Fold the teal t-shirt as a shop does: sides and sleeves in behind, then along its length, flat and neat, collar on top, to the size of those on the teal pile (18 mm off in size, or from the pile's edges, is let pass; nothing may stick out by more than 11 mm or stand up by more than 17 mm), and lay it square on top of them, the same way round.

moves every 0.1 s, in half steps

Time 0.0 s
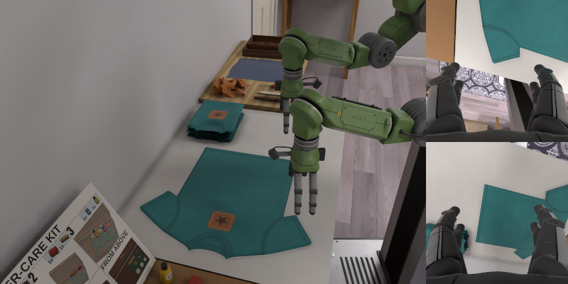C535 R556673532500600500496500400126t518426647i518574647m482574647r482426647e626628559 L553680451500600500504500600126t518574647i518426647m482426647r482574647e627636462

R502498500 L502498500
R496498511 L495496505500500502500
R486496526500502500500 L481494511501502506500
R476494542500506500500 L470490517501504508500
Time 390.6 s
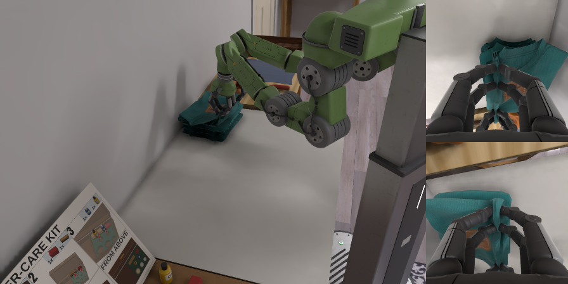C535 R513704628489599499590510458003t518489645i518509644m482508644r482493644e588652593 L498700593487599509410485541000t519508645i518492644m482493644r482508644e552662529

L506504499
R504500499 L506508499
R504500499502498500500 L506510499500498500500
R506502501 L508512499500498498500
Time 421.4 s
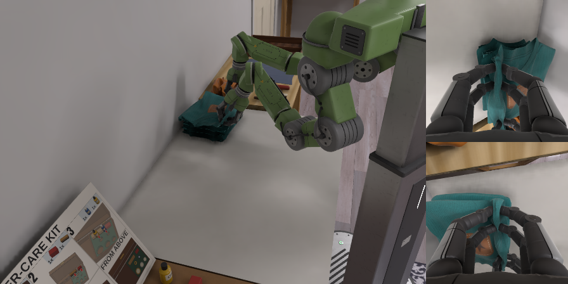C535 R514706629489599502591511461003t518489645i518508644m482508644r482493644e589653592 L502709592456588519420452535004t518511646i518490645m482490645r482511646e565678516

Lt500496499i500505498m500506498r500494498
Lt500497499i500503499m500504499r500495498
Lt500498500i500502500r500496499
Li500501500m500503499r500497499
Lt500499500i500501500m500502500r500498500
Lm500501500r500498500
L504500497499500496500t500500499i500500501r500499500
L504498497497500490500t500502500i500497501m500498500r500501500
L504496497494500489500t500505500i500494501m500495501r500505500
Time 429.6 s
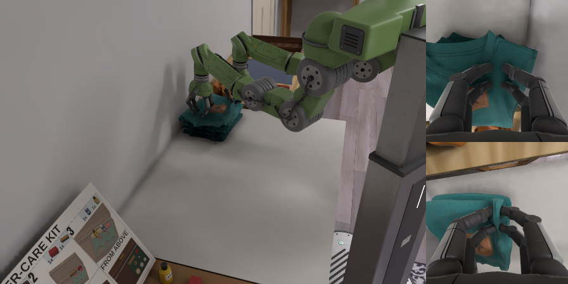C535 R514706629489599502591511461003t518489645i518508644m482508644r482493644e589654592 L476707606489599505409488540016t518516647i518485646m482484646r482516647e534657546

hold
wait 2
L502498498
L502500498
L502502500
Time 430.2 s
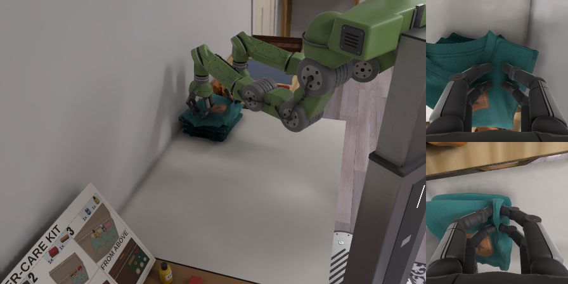C535 R514706629489599502591511461003t518489645i518508644m482508644r482493644e589654592 L476708606489599505409488540016t518516647i518485646m482484646r482516647e534657546

L502502500
L502502500
hold
L502502498
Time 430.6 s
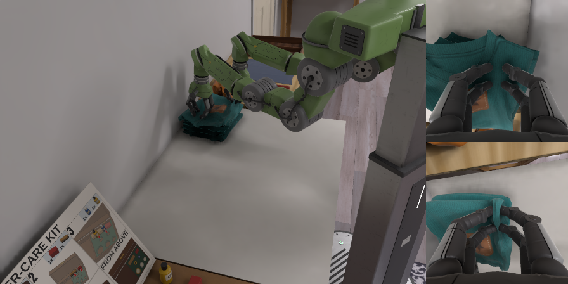C535 R514706629489599502591511461003t518489645i518508644m482508644r482493644e589654592 L476709606489599505409488540016t518516647i518485646m482484646r482516647e534657546

hold
L502502500
L502504500498500500500
Li500499500
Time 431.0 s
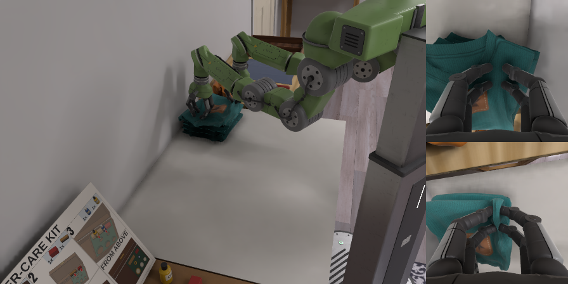C535 R514706629489599502591511461003t518489645i518508644m482508644r482493644e589654592 L476709606489599505409488540016t518516647i518484646m482484646r482515647e534658546

hold
Lr500501500
Lm500499501
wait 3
L502500498i500499501
hold
L502500498m500499500
L500500500
Lr500502501
L500500500
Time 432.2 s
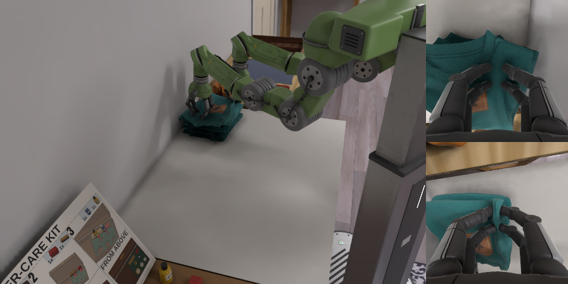C535 R514706629489599502591511461003t518489645i518508644m482508644r482493644e589654592 L475709606489599505409488540017t518516647i518483647m482483647r482516646e533657546

L498500500
L496500501i500501500
L496500501r500501500
L496500503m500501500
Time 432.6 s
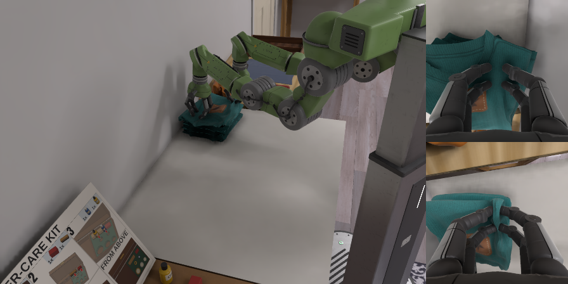C535 R514706629489599502591511461003t518489645i518508644m482508644r482493644e589654592 L474709607489599504409488540017t518516647i518483647m482483647r482516647e533657547

L496500503i500501499
L496500503
L496500503502500502500i500501499
L496500503
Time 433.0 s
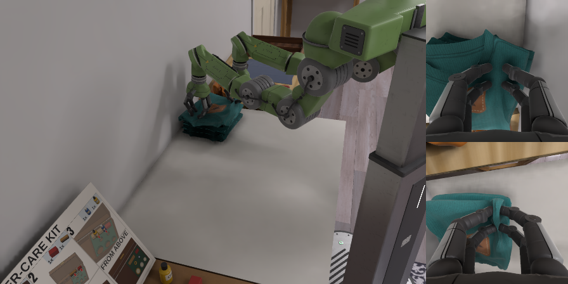C535 R514706629489599502591511461003t518489645i518508644m482508644r482493644e589654592 L473709607489599505409488540016t518516647i518484646m482483647r482516647e532656547

L496500503m500502500
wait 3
Lr500501500
Lm500502499r500500501
hold
Li500500501
Lr500501500
L502498500
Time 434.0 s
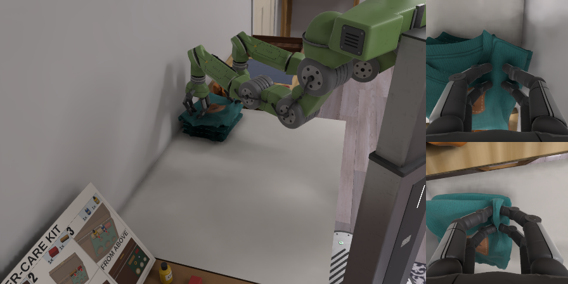C535 R514706629489599502591511461003t518489645i518508644m482508644r482493644e589654592 L472709608489599505409487540016t518516647i518484647m482485646r482516647e531656548

hold
R502500500 L502496500r500501500
R500502500498500498500 L502494500
R498502500 L502492500
R500502502 L504490499m500499501
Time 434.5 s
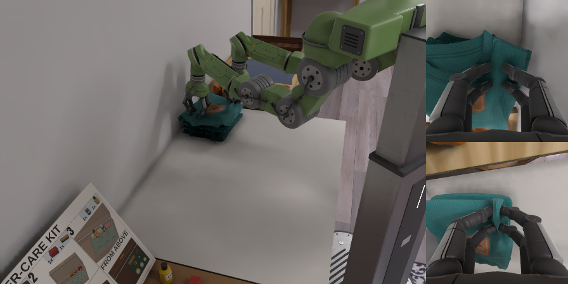C535 R513707629490600501591509461003t518489645i518508644m482508644r482493644e588652593 L472708608489599505409487540016t518516647i518484647m482485646r482516647e531655548

R500502502 L504488499
R500502500500500498500 L504488499m500499500
R500500500 L504486499498500500500
R502500500t501526484i500465476m500466476r500533477 L504486497
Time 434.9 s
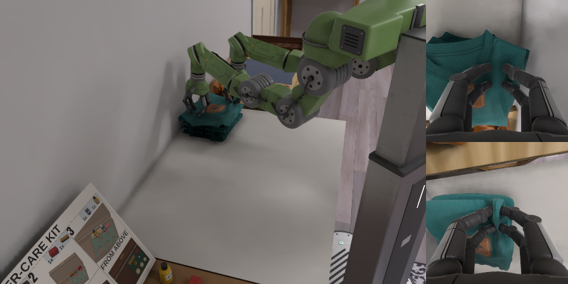C535 R513707629491600500592508461003t518489645i518509644m482508644r482493644e587650593 L472706608489599505409488540016t518516647i518484647m482484646r482516647e531654548

Rt500510494i500485491m500485492r500514492 L502486498
Rt500492500i500509501m500509501r500490501 L504486497t500502500i500498499m500498500r500502500
Rt500487502i500516503m500516503r500482503 L504484497502500500500
Rt500485502i500519503m500519503r500480503 L505482493504500499500
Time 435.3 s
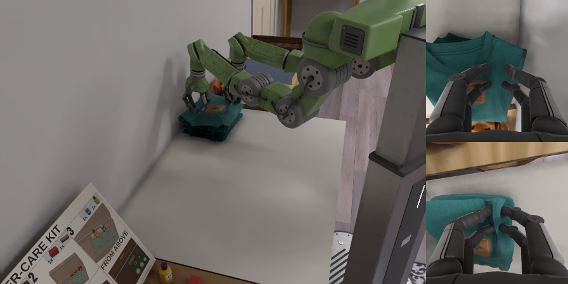C535 R513708629491600500592508461015t518483645i518514645m482513644r482487644e587650593 L472703608489599505409488540018t518517647i518483646m482483646r482518647e531653548

Rm500518503r500486503 L506478489506500499500i500499500
Rt500497500i500505500r500495501 L508476487506500499500e504506489
Rt500501500m500501500 L508476485506500499500e504506489
Ri500496499m500495499r500504499 L509476482506500499500e502504488
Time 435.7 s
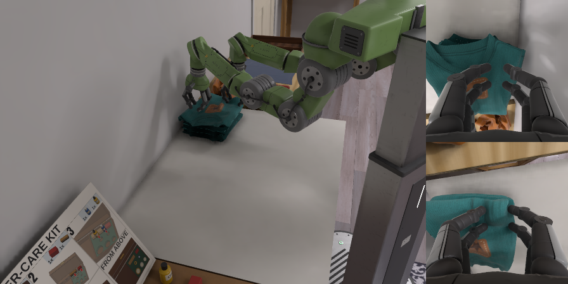C535 R513708629491600500592508461037t518474647i518526646m482529647r482474647e587651593 L473699605489599510409486539020t518518647i518482646m482482646r482518647e532654544

Rt500508498i500488497m500485496r500513496 L509476480504502499500
Rt500514496i500479494m500478493r500521493 L509480478504502499500
L509482478506500499500
R502494500t500507498i500491498m500492498r500508498 L511488478506500499500
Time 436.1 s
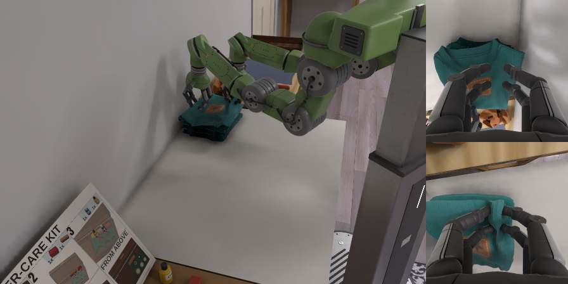C535 R513708629491600500592508461010t518485644i518511642m482511642r482490642e587650593 L475695601490598514409485539020t518518647i518482646m482482646r482518647e534655540

R502488500t500502501i500499501m500499502r500500502 L509492478506500499500
R504482499t500500501i500502502m500502503r500498503 L507496481506500497500
R504478499t500500501i500502502m500502502r500497502 L507498481506500497500
R502476502 L509500480508500497500
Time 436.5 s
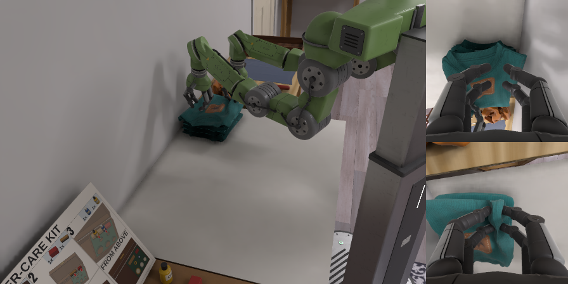C535 R512705629491600500592508461012t518484645i518513645m482512644r482488644e587649593 L476694597491598519409484539020t518518647i518482646m482482646r482518647e536657536

R501474504i500501501m500502501r500498501 L507498481508502499500
R501476504501502504500m500502501 L507498481508502499500
R501478506505502507500t500500501i500501500m500502501r500498501 L507498483506500497500
R502480512507500509500m500502501 L507498483506500497500
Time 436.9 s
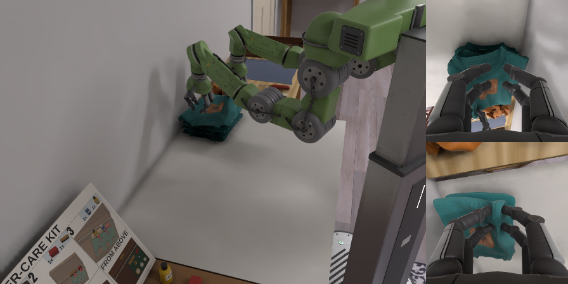C535 R512700631488599502591511460014t518484646i518514646m482514645r482486645e587648593 L477694593493597524409483538020t518518647i518482646m482482646r482518647e538660531

R500482514507500509500 L507498483506500499500
R500486514507500509500 L506500485506500499500
R500488514507500507500t500493500i500508501m500507500r500492501 L506498487
R502492510505500505500t500491500i500511501m500510500r500489501 L505498491502500498500
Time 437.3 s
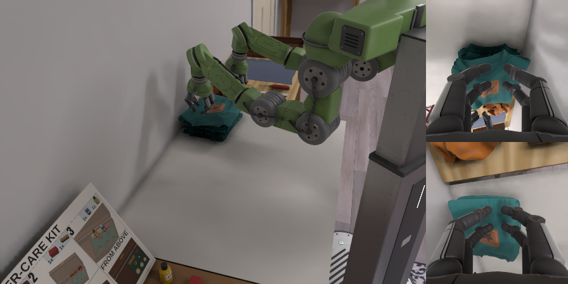C535 R511697634482598507590519461016t518483646i518516646m482516646r482485646e589651593 L478694590493596528409483538020t518518647i518482646m482482646r482518647e539661528

R503494506
hold
Ri500502500
Rr500501500
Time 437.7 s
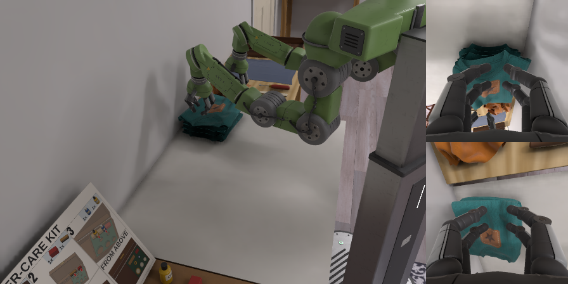C535 R511696635481598508590521461034t518475646i518525646m482525646r482475647e589651593 L478694589494596528409483537020t518518647i518482646m482482646r482518647e539661527

R503500504t500501500i500499500m500499500 L501502494502502502500
R502500512500500502500t500509498i500487497m500488497r500513497 L500506484504502501500
R503502522501500504500t500502500i500498500m500498500r500502500 L497510478506500499500
R504504526503500504500t500503501i500497501m500497501r500503501 L494512477508500497500
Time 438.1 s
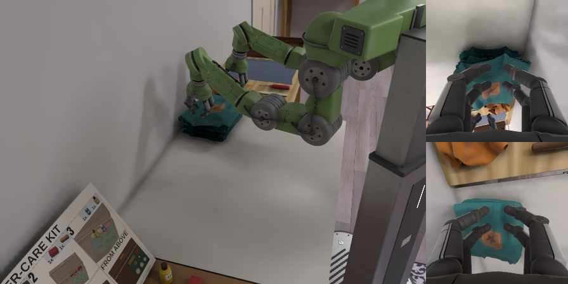C535 R511697638480598508590522461022t518481645i518518645m482519645r482482645e589651595 L477695587494595531409482538020t518518647i518482646m482482646r482518647e540663525

R502506528503500504500t500501500i500499500m500499500r500502500 L496516474510500497500
R502506528501500506500t500511496i500484494m500485495r500516494 L496518472510500498500
R505508530503500506500t500502500i500498500m500499500r500501500 L494520473510502498500
R504510528503500506500t500505499i500493498m500494498r500507498 L496522474512502498500
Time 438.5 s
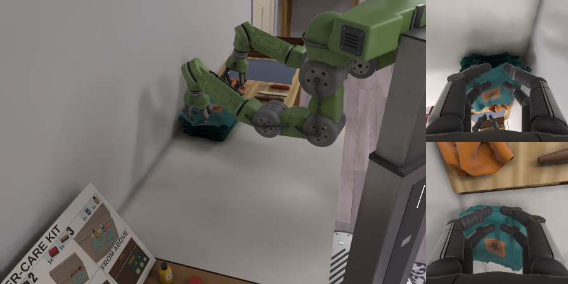C535 R510699645477597510589525461009t518486644i518511643m482512643r482490643e590650598 L476700581497592538409481537020t518518647i518482646m482482646r482518647e541667520

R501514522503500506500t500511496i500485494m500485494r500515494 L497522478512500498500
R501514520503502508500t500497501i500505502m500504502r500495502 L497524482512500498500
R500516514 L498526486510502498500
R500518510503500504500 L501526492510502498500
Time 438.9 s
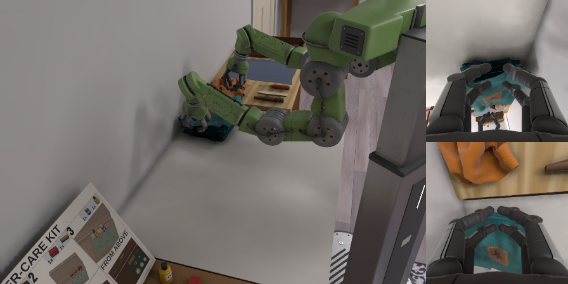C535 R510702649473596511587529461011t518485645i518512645m482513645r482488645e591651600 L475705577498589546409480536020t518518647i518482646m482482646r482518647e543671516

R499520504m500505502 L504526497508500497500
R500522502 L504528499506500497500
R498522500500500502500 L504528499
R498524500 L504526499502500500500
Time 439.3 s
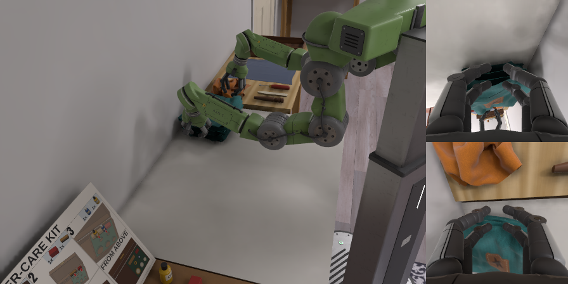C535 R509708650472595512587530462020t518482646i518518646m482518647r482483647e591652600 L475712577500587550409480535020t518518647i518482646m482482646r482518647e543674515

R500526502 L504526499504500499500
R502526500 L504524499504500499500
R502526500 L504524499504500499500
R502526500 L504522501
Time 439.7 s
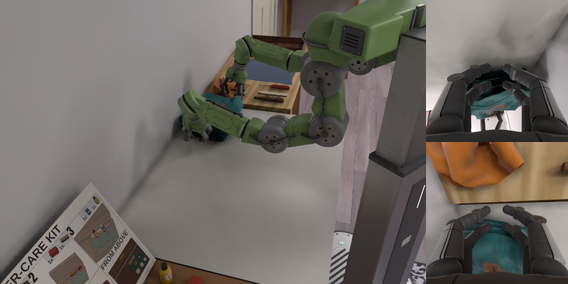C535 R508714650472595512587531462020t518482646i518518646m482518647r482482647e590652600 L475718577501585552409480535020t518518647i518482646m482482646r482518647e544677514

R504522499 L504520501502500500500
R504518499 L504518501
R504514497 L504512501502500500500
hold
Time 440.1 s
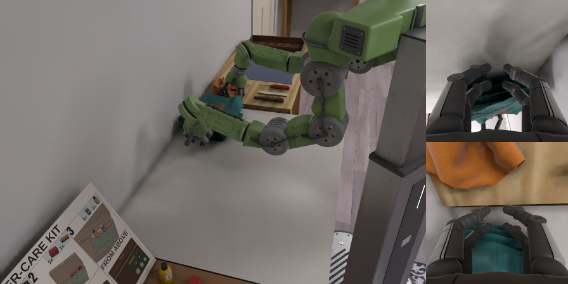C535 R508718651472595512587531462020t518482646i518518646m482518647r482482647e590653600 L475722578501584554409479535020t518518647i518482646m482482646r482518647e545679514

L502498500500500500500
hold
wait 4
R506496499
hold
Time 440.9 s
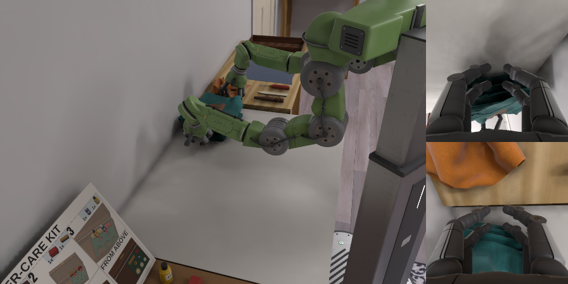C535 R508718650472595512587531462020t518482646i518518646m482518647r482482647e590653600 L475722578502584554408480535020t518518647i518482646m482482646r482518647e545678514

hold
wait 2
R501498496
L504498501
R503498495 L505498503
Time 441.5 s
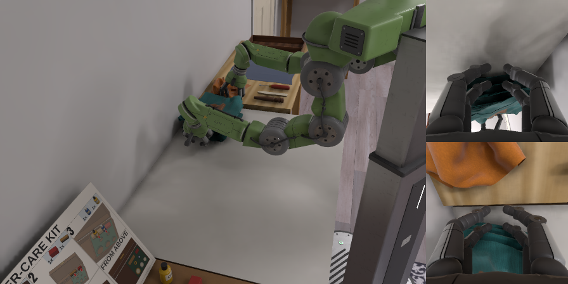C535 R508718650472595512587531462020t518482646i518518646m482518647r482482647e590653600 L475722578502584554408480535020t518518647i518482646m482482646r482518647e545678514

R503498495
R501498496 L505498503
R501498496
R503498495 L504498501
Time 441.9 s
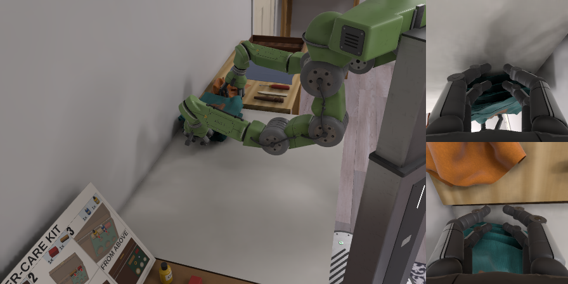C535 R507718650472595512587531462020t518482646i518518646m482518647r482482647e590653600 L476722579502584553409480535020t518518647i518482646m482482646r482518647e545679514

R503498495 L504496501
hold
R503498495 L503498504
R503498495
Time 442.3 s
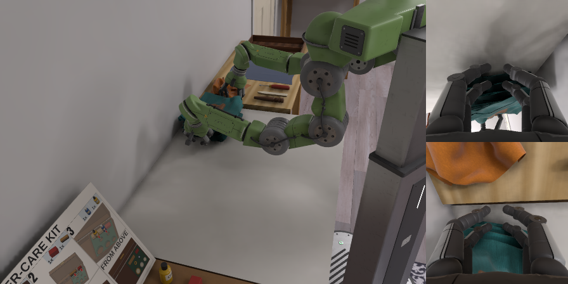C535 R507718649472595512587531462020t518482646i518518646m482518647r482482647e590653599 L476722579502584553409480535020t518518647i518482646m482482646r482518647e545678514

L505498503
R502496498
R501498496r500499500 Lm500499501
L505498503
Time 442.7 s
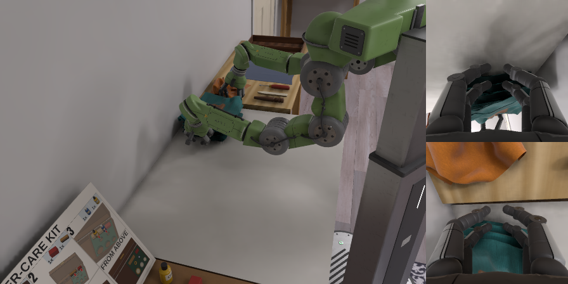C535 R507718649472595512587531462020t518482646i518518646m482518647r482482647e590653599 L476722580502585553409480535020t518518647i518482646m482483646r482518647e545678514

hold
hold
Lm500498501
hold
hold
hold
Lm500497501
hold
Rm500500499
hold
hold
hold
Rr500501500 Lm500497501
hold
Rm500500501 Lm500496502
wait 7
Rr500499500 Lm500495501
hold
hold
hold
hold
Rr500501500
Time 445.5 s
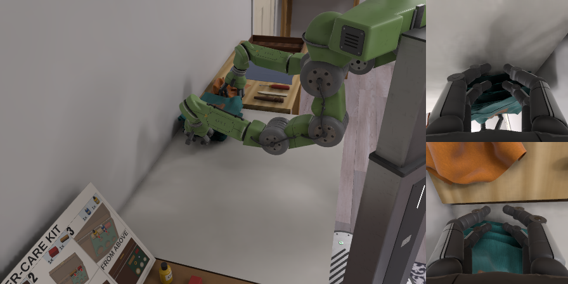C535 R507718649472595512587531462020t518482646i518518646m482518647r482482647e590653599 L476722580502585553409480535020t518518647i518482646m482482646r482518647e545678514

R505498493 L506498501
R507498493 L510498500
R509498493500498500500 L514498498
R511498492 L516498498500498500500
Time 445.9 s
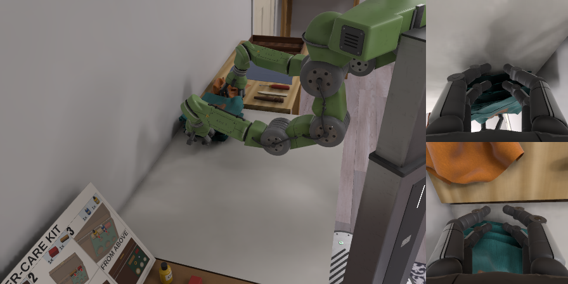C535 R508718648472595513588531463020t518482646i518518646m482518647r482482647e591655599 L478722579501585553408480535020t518518647i518482646m482482646r482518647e546679514

R511498492 L518498497
R513498492498498500500m500500499 L520498497500498500500
R515498492 L520498497502498500500
R515498490 L522498497502496500500
